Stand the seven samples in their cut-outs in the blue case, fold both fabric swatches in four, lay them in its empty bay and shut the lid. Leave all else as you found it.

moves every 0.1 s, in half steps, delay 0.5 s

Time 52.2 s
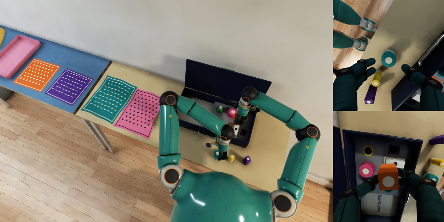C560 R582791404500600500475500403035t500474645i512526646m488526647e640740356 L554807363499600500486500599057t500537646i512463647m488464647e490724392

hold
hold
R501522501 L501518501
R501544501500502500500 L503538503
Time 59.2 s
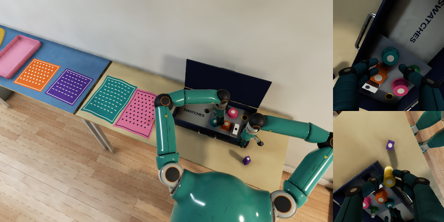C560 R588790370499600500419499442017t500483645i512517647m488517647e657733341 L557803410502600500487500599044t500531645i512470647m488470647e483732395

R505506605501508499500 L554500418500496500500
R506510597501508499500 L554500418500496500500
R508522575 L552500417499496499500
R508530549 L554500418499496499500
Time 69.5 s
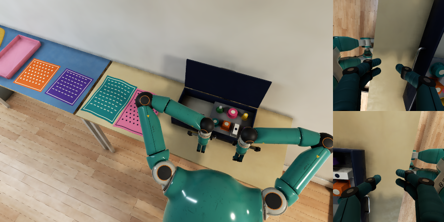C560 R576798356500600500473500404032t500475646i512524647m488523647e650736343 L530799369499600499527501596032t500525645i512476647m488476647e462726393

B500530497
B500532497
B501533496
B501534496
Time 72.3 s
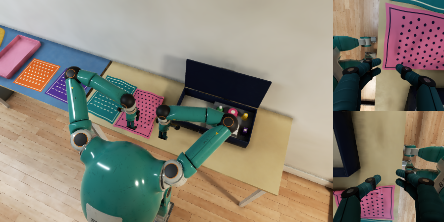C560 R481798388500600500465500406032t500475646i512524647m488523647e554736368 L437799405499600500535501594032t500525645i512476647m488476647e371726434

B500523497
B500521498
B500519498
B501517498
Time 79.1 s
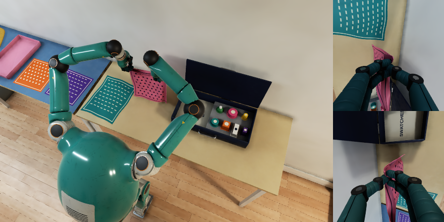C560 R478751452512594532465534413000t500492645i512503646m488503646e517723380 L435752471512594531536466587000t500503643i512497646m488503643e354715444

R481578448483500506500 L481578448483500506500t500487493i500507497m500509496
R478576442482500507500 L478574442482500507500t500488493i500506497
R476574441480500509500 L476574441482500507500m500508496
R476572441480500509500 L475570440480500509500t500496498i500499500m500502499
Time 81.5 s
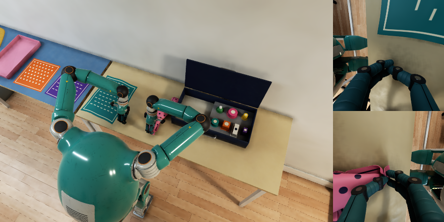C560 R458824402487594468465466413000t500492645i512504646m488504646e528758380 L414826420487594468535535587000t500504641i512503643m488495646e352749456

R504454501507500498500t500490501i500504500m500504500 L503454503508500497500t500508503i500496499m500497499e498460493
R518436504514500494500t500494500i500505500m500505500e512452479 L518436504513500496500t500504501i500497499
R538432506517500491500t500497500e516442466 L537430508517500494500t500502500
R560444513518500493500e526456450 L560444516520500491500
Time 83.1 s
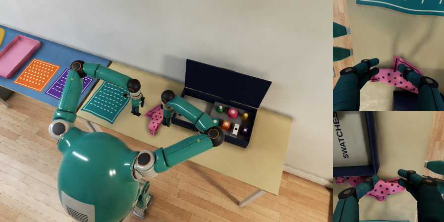C560 R487802410499600499462498407040t500471645i512528646m488528646e539743356 L443803428499600498538502592041t500530646i512471647m488472647e372732450

R414510456t500505499i500496499m500496499e478490546 L536510543t500495499i500504499m500504499
R420510459t500499500i500500501m500500501e475490549 L522508526t500500501i500501500m500500501
R439506466m500501500 Lm500499500
R466502481t500498501i500501501m500501501 Lt500501500i500499500m500499500
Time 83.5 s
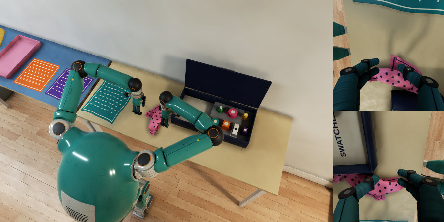C560 R483803407499600499462498407039t500471645i512528646m488528646e538743357 L445804431499600498538502592040t500529646i512472647m488472647e373733450

R489500495
hold
hold
R496528513t500498500i500502500m500502500 L508526494500510500500t500502500i500498500m500498500
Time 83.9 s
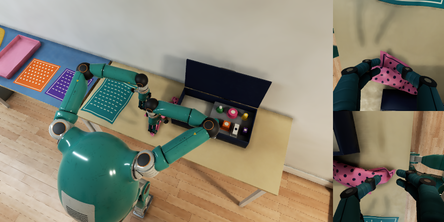C560 R465805398500600499462499407034t500474645i512526647m488526647e533741368 L452806439499600498538503592035t500527646i512475646m488474647e379737450

R492554523 L517554488500520500500
R492564526 L520566488500522500500
R492560523 L517560491500520500500
R493550513 L511550491500514500500
R497540506 L506540494e510514498
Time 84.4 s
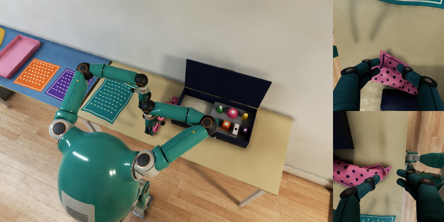C560 R463805397500600499462499407036t500473646i512526647m488526647e532743371 L452806439499600498539502592036t500527645i512474646m488474646e380738450

R500534503 L501534499
R499532501t500505500i500495500m500495500 L500530500t500496500i500504500m500504500
R500524500i500494500m500494500 L500524500m500505500
R500510500t500505500 L501512501t500496500i500504500
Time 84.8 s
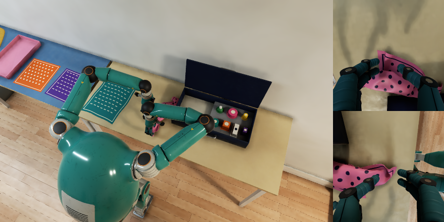C560 R462817402499600498462498407039t500471646i512528647m488528647e530750375 L455818436498600498552503586039t500528645i512472646m488472646e384744450

R501506499t500505500i500494500m500494500 Lt500496500i500504500m500505500
R501506499t500505500i500494500m500494500 Lt500496500i500504500m500505500
Rt500505500m500494500 Li500504500
Rt500505500i500495500m500494499 Lt500496500i500504500m500504500
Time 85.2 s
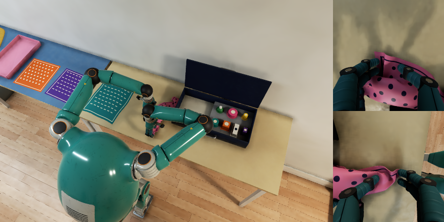C560 R461825403499600498462498407039t500471646i512528647m488527647e530755377 L456827436498600498554503584038t500528645i512473646m488473646e386748450

Rt500505500i500495500m500494499 Li500504500m500504500
Rt500504500i500495500m500494500 Lt500497501i500504501m500504501
R501506499t500504500i500495500m500495500 Lt500497501i500504501m500504501
Rt500504500i500495500m500495500 Lt500497501i500504501m500504501
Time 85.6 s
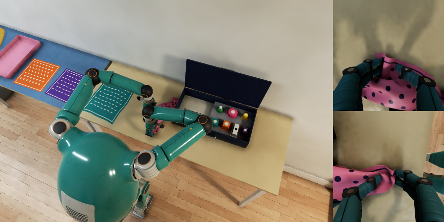C560 R461826403500600499462499407024t500478645i512519647m488519647e530755377 L456827436499600499554502584027t500523645i512478646m488479646e386748450

Rt500504501m500495500 Lt500496500i500505500m500505500
Rt500504501i500496501m500495500 Lt500495500i500506500m500506500
Rt500504500i500496500m500495500 Li500506500m500506500
Rt500499500i500495500m500494500 Lt500496500i500505500m500505500
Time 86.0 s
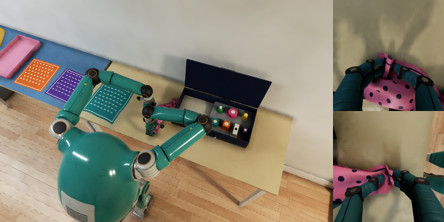C560 R461826403500600499462499407014t500483645i512515646m488514646e530755377 L456827436499600499554502584020t500520645i512482646m488483646e386748450

Ri500494500m500494500 Lt500496500i500505500m500505500
Rm500494499 Lt500496500i500505500m500505500
Ri500495500 Lt500496501i500505500m500505500
Rt500501500i500499500m500498499 Lt500496500i500505500m500505500
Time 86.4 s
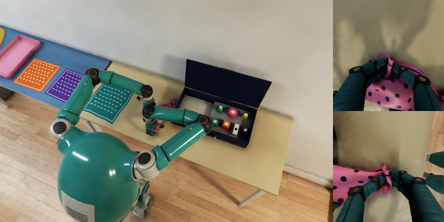C560 R461826403500600499462499407006t500486646i512510647m488508647e530755377 L456827436499600498554502584010t500515645i512487647m488488647e386748450

Rt500511496i500492496m500491496 Lt500501500i500506500m500506500
Rt500521490i500485492m500483491 Lt500498499i500503499m500503499
Rt500528485i500479488m500477487 Lt500487494i500510495m500510495
Lt500476488i500517490m500517490
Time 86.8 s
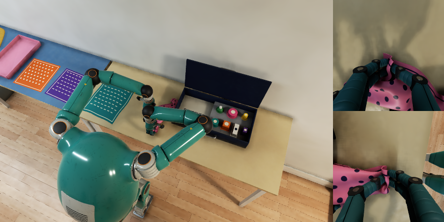C560 R461826403499600499462499407001t500486645i512505647m488503647e530755377 L456827436499600498554502584000t500511645i512493647m488494647e386748449

Rt500525486 Lt500470483i500523487m500522487
hold
R501488501 L486492500
R501464504 L470472502
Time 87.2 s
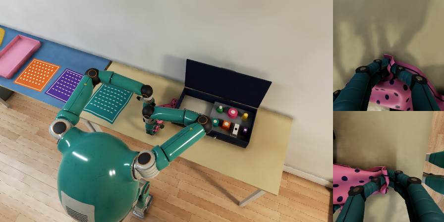C560 R461826403499600499462499407000t500489644i512502646m488502647e530755377 L456827436499600498554502584000t500511646i512495647m488496647e386748449

R500446511e496462499 L463452504
R500440514 L460446501
R500438517 L458444501500496500500
R502438521 L458440501500494500500
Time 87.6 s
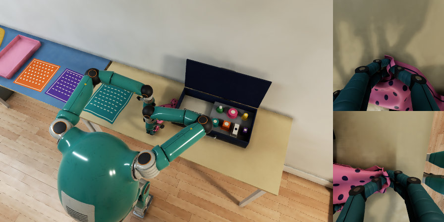C560 R461826403499600499462498407000t500489644i512502645m488501646e530755377 L456827436499600498554502584000t500509645i512495647m488497647e386748450

R503440525 L455438501500492500500
R505442527 L455438501500490500500
R503440528501500499500 L456438499500490500500
R503440528 L456438499500490500500
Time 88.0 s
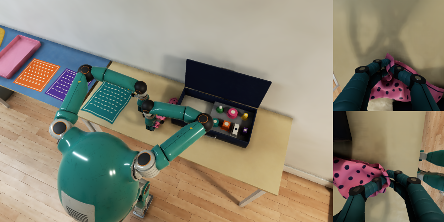C560 R461815405499600499462499407000t500489644i512502645m488501646e530749376 L448817436499600498553502585000t500509645i512495647m488497647e378743451

R503442528 L455438498500490500500
R503442528e489470503 L455438498501490501500e454462487
R503444525 L458440501501492501500e457462484
R503448523501500499500 L462446499500492500500i500522488
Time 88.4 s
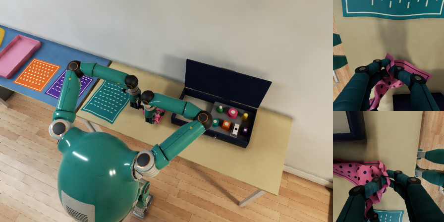C560 R462801411499600499462498407000t500489644i512502645m488501646e528743376 L438803437500600499547501588000t500509645i512495647m488497647e367735452

R502466516 L473466499499494501500
R500486508 L490486502
hold
hold
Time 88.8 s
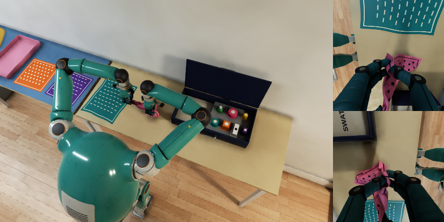C560 R463787418500600499462499407000t500489644i512502645m488501646e525735377 L427788437500600500540500592000t500509645i512495647m488497647e353725449

L500500500
R500500500
hold
hold
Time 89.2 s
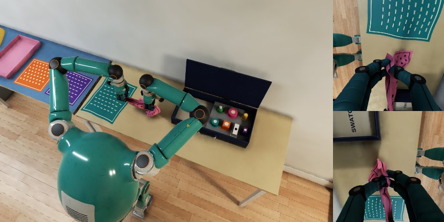C560 R463782420500600500462500407000t500489644i512502645m488501646e524733378 L424783437500600499538501593000t500508645i512495647m488497647e350723448

R506478514506500497500 L506478514506500497500
R512454528511500497500 L510454527511500494500
R515438534514500494500 L513438535514500494500
R516436538515500493500 L515436539515500495500
R515434539517500494500 L516434541517500494500
R516434541517500494500 L516436541517500494500
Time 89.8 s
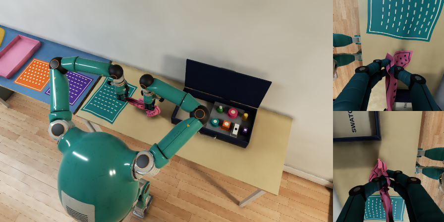C560 R463782420500600500462500407000t500489644i512502645m488501646e524733378 L424783437499600500538500593000t500508645i512495647m488497647e350723448

R518438545515500493500 L516438544517500494500
R519442549515500493500 L519442549517500494500
R522448555515500493500e484478502 L521448556515500493500
R524454559515500493500 L524454559514500494500
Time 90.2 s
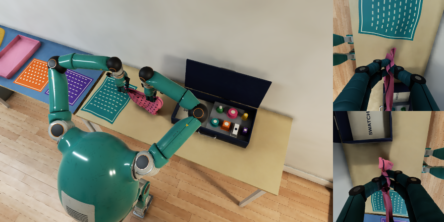C560 R467768428504599511463512408000t500489644i512502645m488501646e522729378 L427770445504599510538489592000t500509645i512495647m488497647e350719446

R525462563514500494500 L525462563514500494500e525488494
R528468566513500496500 L527468567514500494500e525490494
R528472569514500494500 L528472569514500494500
R528474569514500494500 L527474570513500496500
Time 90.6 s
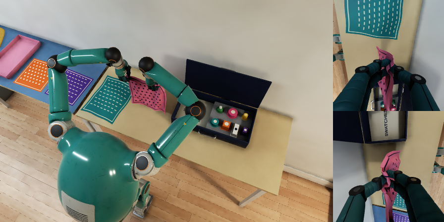C560 R471755439509597522464524410000t500489644i512502645m488501646e518724379 L432756456509597522537476590000t500509645i512495647m488497647e352715443

R524478562513500496500 L524478562511500497500
R521482551510500496500 L521482551510500496500
R513490529 L510490530
R503496508 L503498508504500499500
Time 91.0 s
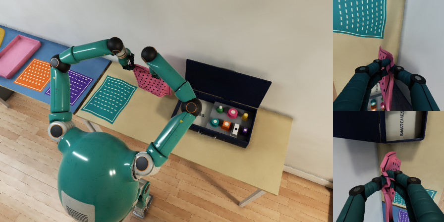C560 R477747453513594532465534413000t500489644i512502645m488501646e514721381 L438748470513594531536466587000t500508645i512495647m488497647e357713442

L500500500
hold
hold
hold
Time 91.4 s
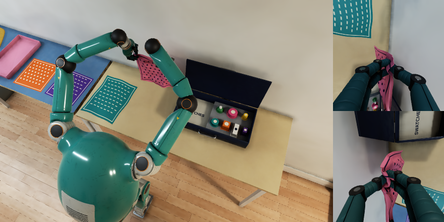C560 R482742466515591538466541415000t500489644i512502645m488501646e509720386 L443744483516591538535459584000t500508645i512495647m488497647e365713442

hold
R500500500
hold
hold
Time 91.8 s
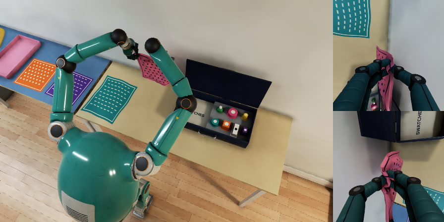C560 R482742466516591539466542416000t500489644i512502645m488501646e509720386 L443744483516591539535458584000t500508645i512495647m488497647e364713442

hold
hold
hold
hold
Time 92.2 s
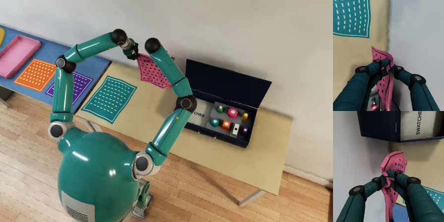C560 R482742466516591539466542416000t500489644i512502645m488501646e509720386 L443744483516591539535458584000t500508645i512495647m488497647e364713442

hold
hold
R497528494497500503500 L497528494496500501500
R496556487493500504500 L496556487492500503500
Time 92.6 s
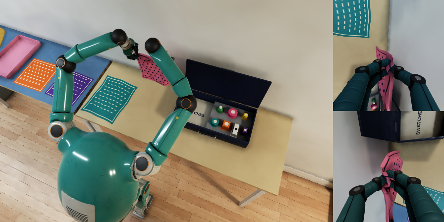C560 R482742466516591539466542416000t500489644i512502645m488501646e509720386 L443744483516591539535458584000t500508645i512495647m488497647e364713442

R494572480489500503500 L493572482487498504500
R488574472487500504500 L490574470487500504500
R485572461485500507500 L484570459486500506500
R481566451483500506500 L479566452483500506500
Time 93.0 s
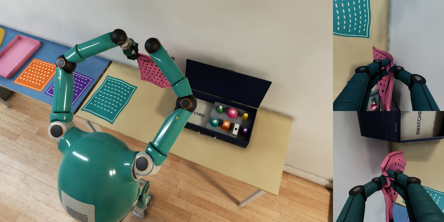C560 R482743466515591539466542416000t500489644i512502645m488501646e509720386 L443744483516591539535458584000t500508645i512496647m488497647e364713442

R479562447483500506500e520518491 L479562447482500507500
R479562447482500507500e520520491 L478562445482500507500
R479562447482500507500e517522494 L479562447482500507500
R479562447482500507500e517524494 L478562448482500507500
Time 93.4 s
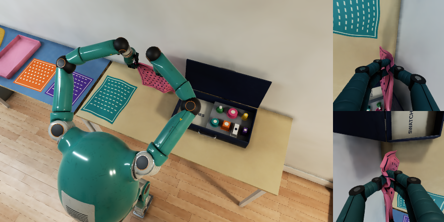C560 R479760459512595530464532412000t500489644i512502645m488501646e515728385 L440762476512595529536468588000t500508645i512495647m488497647e360719446

R479562447482500507500e515526495 L478562448482500507500
R479562447482500507500e515524495 L479560447483500506500e489516506
R479562447482500507500 L478562445482500507500
R479560447482500507500 L479560447483500506500
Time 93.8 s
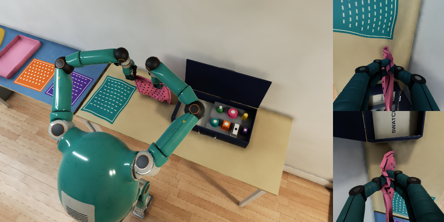C560 R475772448508598519463520409000t500489644i512502645m488501646e518731383 L435774465507598518537480591000t500508645i512495647m488497647e357723448

R479564449482500507500 L478564448483500506500
R479564449485500507500 L479564449483500506500
R479564449485500507500 L479564449482500507500
R482566449483500506500 L481566448483500506500
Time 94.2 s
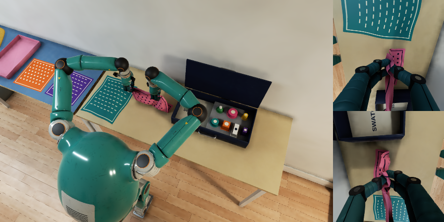C560 R470786436503600506463506407000t500489644i512502645m488501646e522736382 L431787453502600506538494592000t500508645i512495647m488497647e354727450

R479566449483500506500 L479566449485500507500
R478564448483500506500 L479564449485500507500
R479562447482500507500 L479560447482500507500e507532507
R481560445480500509500 L478558445479500507500e504534507
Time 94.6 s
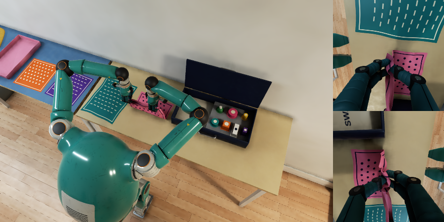C560 R465801423497600492463492408000t500489644i512502645m488501646e525745381 L425803440496600491538509592000t500508645i512495647m488497647e353735452

R481550451480500509500 L481550451480500506500e506532506
R484540459483500506500t500524486i500482490m500480488 L484542459483500506500t500474484m500521488e503532506
R490526476490500504500t500515491i500491494m500490493 L490526476490500504500t500483490i500512493m500512493
R497512492t500498499i500509500m500509499 L496512493t500502498i500494498m500493498
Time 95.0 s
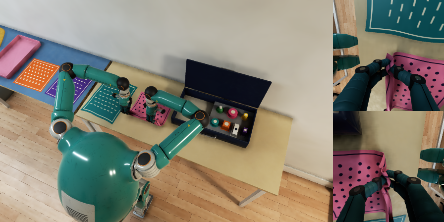C560 R460814413493598481463480409000t500490644i512502645m488501646e526751382 L421815430492598481537520591000t500508645i512495647m488497647e353741454

R501504499t500486501i500521501m500522500 L500504500t500516501i500481500m500480500
Rt500483502i500524502m500523501 Lt500519501i500479500m500478500
Rt500484502m500520501 Lt500518502i500481501m500480501
Ri500509501m500510501 Lt500512501i500492500m500491500
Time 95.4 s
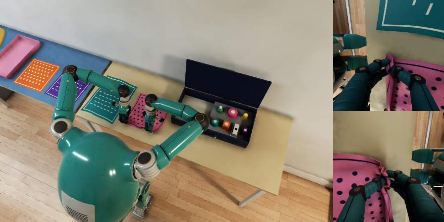C560 R456824403487594468465466413000t500490644i512502645m488501646e526760382 L417825419487594468535534587000t500508645i512495647m488497647e355749456

Rt500492502i500502500m500503500 Lt500510501m500498500
R500500503t500492502 L500500503t500510501i500501500
R501480501504500499500 L500478503504500499500t500510502
R504456501508500497500t500489502i500503500m500503500 L501454501507500496500t500511502i500498500m500498500
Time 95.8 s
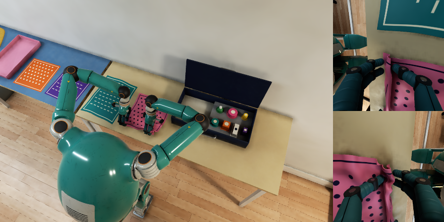C560 R456825403487594468465466413022t500480644i512520646m488520646e526760382 L417826419487594468535535587022t500519644i512479646m488480646e355749456

R518436504513500496500t500496501e510448481 L517436503511500494500t500503501
R540430508515500493500t500500499e519442466 L534432511517500494500t500498500
R565442513520500491500t500503499i500501500m500501500 L555444517521500493500
R584460517520500491500 L570460523521500493500
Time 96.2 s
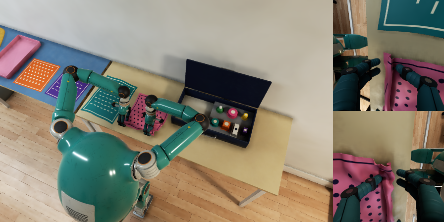C560 R457823403487594469465467412036t500472645i512525647m488525647e527759381 L417824419487594469536533587037t500529645i512475646m488475646e354747455

R589470520520500491500 L575470525520502491500
R585472518520500491500 L574470524520500491500t500499500
R572476514517500494500 L561476520517500494500t500499500
R555482512514500494500 L547482515513500496500
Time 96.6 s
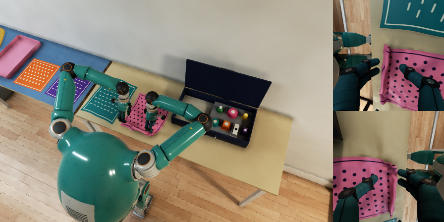C560 R463810404491597479464477410042t500469646i512528647m488528647e529750377 L422812421491597479537523590042t500532646i512472646m488473646e355740454

R531490508 L527490509507500496500
L507496504503500497500
R500500500
L500500500
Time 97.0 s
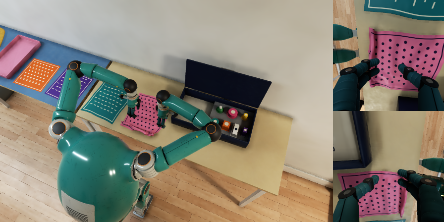C560 R483803409497600495463495407040t500470645i512528647m488528647e538744359 L439804427497600494538506592040t500530646i512472646m488472646e370734451

hold
hold
hold
L500502500
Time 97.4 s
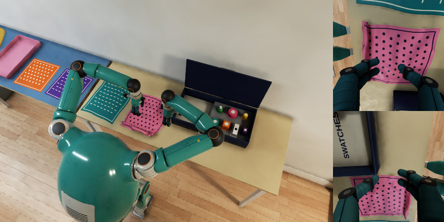C560 R487802410499600498463498407040t500470645i512528647m488528647e539743356 L443803428499600498538502592040t500529646i512472646m488472646e372733450

hold
hold
hold
B501502500
B505508500
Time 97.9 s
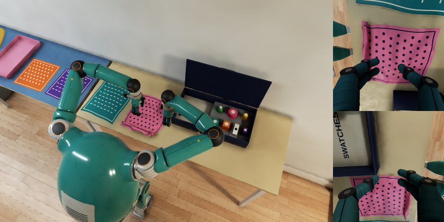C560 R487802409499600498463498407040t500470645i512528647m488528647e539743356 L443803428499600498538502592040t500529646i512472646m488472646e372733450

B509515501
B513523501
B517528501
B518531501
B518530501
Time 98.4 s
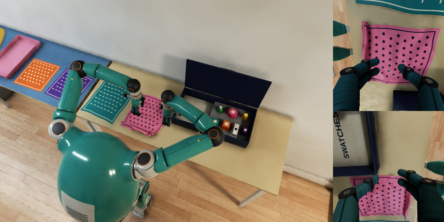C560 R487802410499600498463498407040t500470645i512528647m488528647e538743356 L443803429499600498538502592040t500529646i512472646m488472646e372733450

B516527501
B512521501
B508514501
L503498497 B504506500
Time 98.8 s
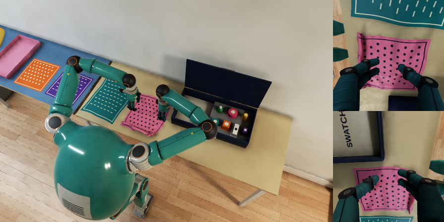C560 R479802420499600498463498407040t500470645i512528647m488528647e532743365 L435803439499600498538502592040t500529646i512472646m488472646e365733459

hold
hold
hold
hold
